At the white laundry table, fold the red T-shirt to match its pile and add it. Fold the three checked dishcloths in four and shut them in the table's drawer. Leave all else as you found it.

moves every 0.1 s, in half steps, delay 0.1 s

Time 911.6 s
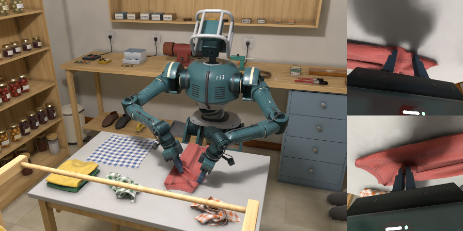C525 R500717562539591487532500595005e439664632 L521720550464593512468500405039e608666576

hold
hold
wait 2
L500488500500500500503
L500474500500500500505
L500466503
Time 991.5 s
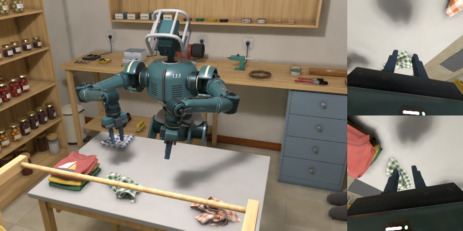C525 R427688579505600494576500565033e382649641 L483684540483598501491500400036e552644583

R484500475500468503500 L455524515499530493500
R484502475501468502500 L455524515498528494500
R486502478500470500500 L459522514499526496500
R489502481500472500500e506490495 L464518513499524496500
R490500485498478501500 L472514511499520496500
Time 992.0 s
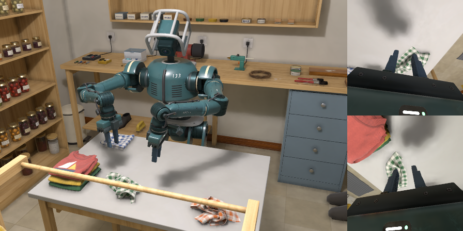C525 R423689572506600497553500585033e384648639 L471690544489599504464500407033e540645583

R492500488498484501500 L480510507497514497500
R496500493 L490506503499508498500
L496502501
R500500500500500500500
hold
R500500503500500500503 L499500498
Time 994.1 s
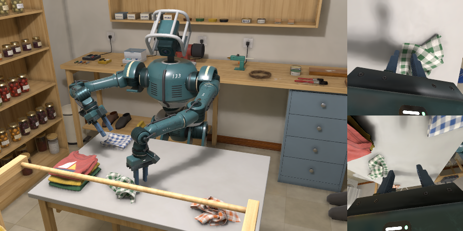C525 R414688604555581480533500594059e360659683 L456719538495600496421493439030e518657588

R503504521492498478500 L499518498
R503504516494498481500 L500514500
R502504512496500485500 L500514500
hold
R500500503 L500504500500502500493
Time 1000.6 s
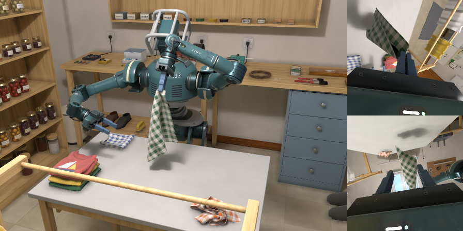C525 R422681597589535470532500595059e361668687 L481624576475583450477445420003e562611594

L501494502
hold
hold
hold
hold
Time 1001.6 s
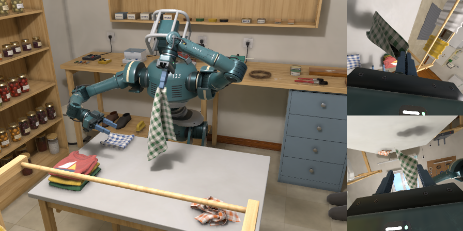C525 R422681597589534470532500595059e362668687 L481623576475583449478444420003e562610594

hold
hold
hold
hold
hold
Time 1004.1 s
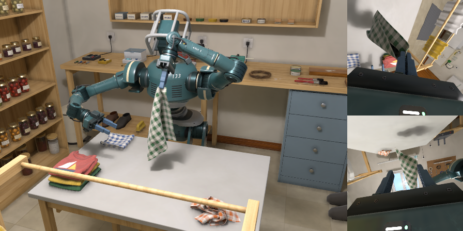C525 R422681597589534470532500595059e362668687 L481623576475582449482445419003e562610594

L503500500507478515500
L504502499509476516500
L504502499510474518500
L504500499511472519500
L504500499512472521500
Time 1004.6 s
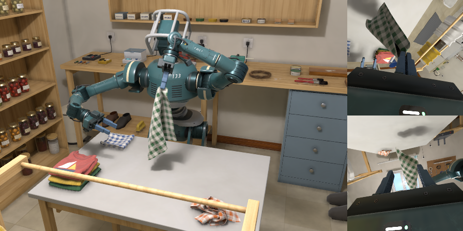C525 R422681596589534470532500595059e362668687 L482623576474583451510451413003e564611594

L504500499512472521500
L504502499511472519500
L503500500513472518500
L503500500514474520500
L504500499514474520500e513500502
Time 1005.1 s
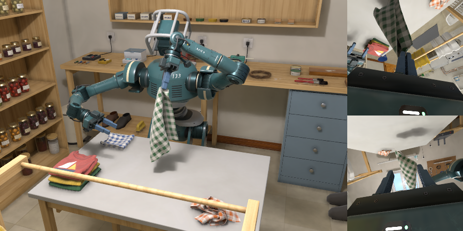C525 R422681597589534470532500595059e362668687 L483623576470584454542468415003e565613593

L504502499513474518500
L504502499513472518500
L504502499514474520500
L504500499516474518500
L503500500516474518500
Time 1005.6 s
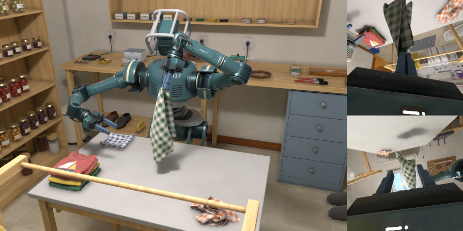C525 R422681596589534470532500595059e362667687 L484624575468584457564486425003e568614594

L503502500516474518500
L504502499516474518500
L506502498517474517500
L504500499517474517500
L504500499517474517500
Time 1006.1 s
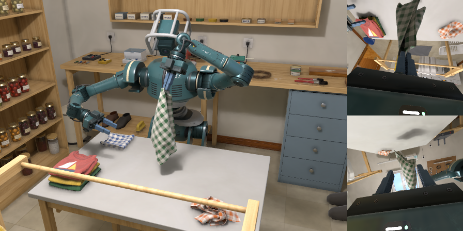C525 R422681597589534470532500595059e362667687 L485624575464585462581508442003e570615594

L504500499517474517500
L503502497517476517500
L502502499516476515500
L504502499517476514500e512502505
L504500499519476516500
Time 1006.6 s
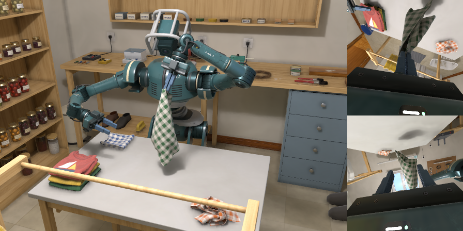C525 R422681596589534470532500595059e362667687 L486625575460585466589528465003e573617594

L504500499520476517500
L504502499521476516500
L504502499521476516500
L503500497520476514500
L503502497523476515500
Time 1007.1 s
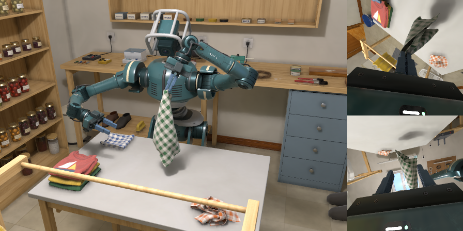C525 R422681597589534470532500595059e362668687 L487625574454585474588546496003e576619595

L503502500523478515500
L504502499523478515500
L504500499523478515500
L503502497524478513500
L503502497527478514500
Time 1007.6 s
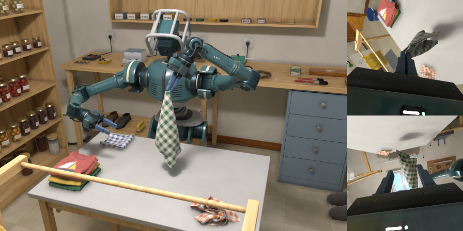C525 R422681597589534470532500595059e362667687 L488625574448584481581555522003e578622595

L503502497527480514500
L504502499526480512500
L504502499526480512500
L503502497526480512500
L503502497529480512500
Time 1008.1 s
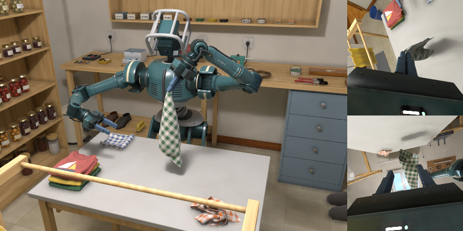C525 R422681597589534470532500595059e362668687 L489626574442581491568554550003e581625595

L504500499529480512500e512506505
L504502499530482511500
L504502499529482509500
R500500500 L503502497528484508500
L502502499525486508500
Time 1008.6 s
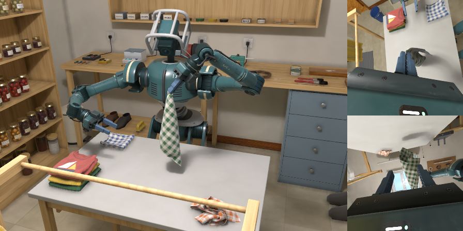C525 R422681596589534470532500595059e362667687 L490626573435576502552543574003e583627596

L502502499521488506500
L502500499515492505500
L502500499508496504500
hold
hold
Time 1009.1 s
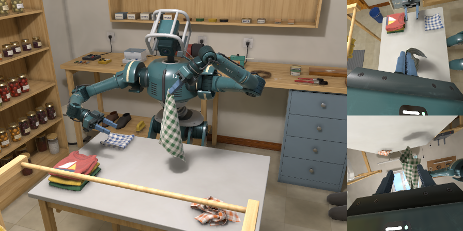C525 R422680597589534470532500595059e362667687 L491626573432573507546536582003e584629596

hold
hold
hold
hold
hold
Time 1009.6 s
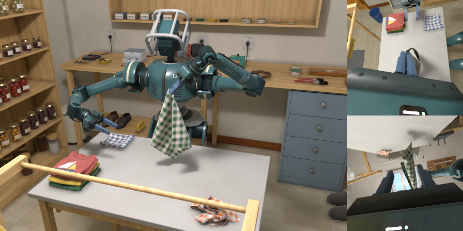C525 R422680597589534470532500595059e362667687 L491626573432573507546536581003e584629596

hold
hold
hold
hold
hold
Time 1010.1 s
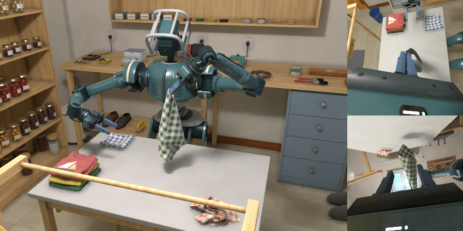C525 R422680597589534470532500595059e362667687 L491626573432573507546536581003e584629596

hold
hold
hold
hold
hold
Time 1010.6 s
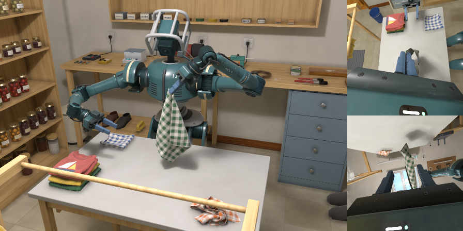C525 R422680597589534470532500595059e362667687 L491626573432573507546536581003e584629596

hold
hold
hold
hold
hold
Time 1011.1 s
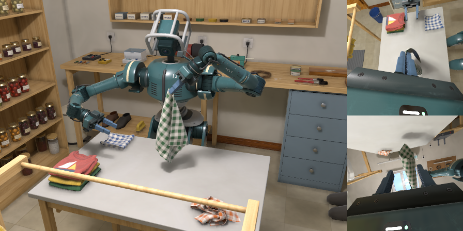C525 R422680597589534470532500595059e362667687 L491626573432573507546536581003e584629596

hold
hold
hold
hold
hold
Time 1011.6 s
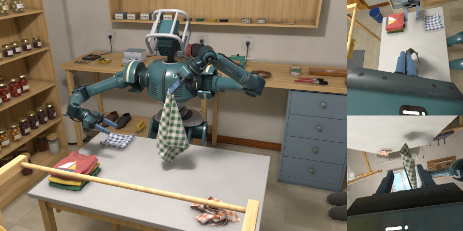C525 R422680597589534470532500595059e362667687 L491626573432573507546536581003e584629596

hold
hold
hold
hold
hold
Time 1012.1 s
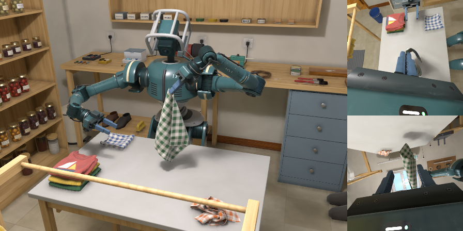C525 R422680597589534470532500595059e362667687 L491626573432573507546536581003e584629596

hold
hold
hold
hold
hold
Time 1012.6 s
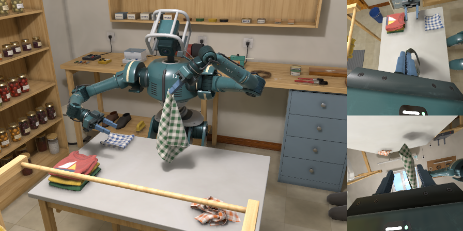C525 R422680597589534470532500595059e362667687 L491626573432573507546536581003e584629596

hold
hold
hold
hold
hold
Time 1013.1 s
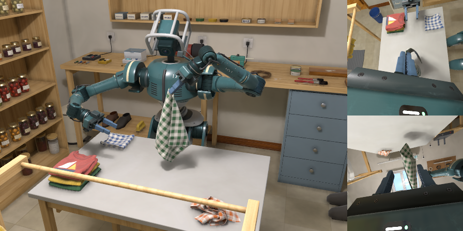C525 R422680597589534470532500595059e362667687 L491626573432573507546536581003e584629596

hold
hold
hold
hold
hold
